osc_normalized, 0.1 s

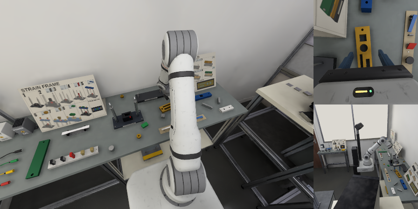R 550 -208 69, 5 -41 -91, -99 -15 1, 76. Base. Camera -2 124 734, 63 -22 -75, -33 -94 0

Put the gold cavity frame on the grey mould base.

[0.006, -0.002, -0.025, 0.000, 0.000, 0.000, -0.38, 0.000, 0.000, 0.000]
